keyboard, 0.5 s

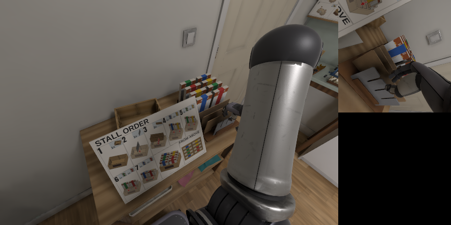R 283 511 421, 11 97 21, -49 -13 86, 14, tips 13 26 105, 20 53 105, 5 53 105, -8 34 55. Base. Head -29 49. Camera 649, 0 75 66, 100 0 0

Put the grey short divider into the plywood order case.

> f17 x14 thumb 0 8 0 index 0 -9 0 middle 0 -8 0
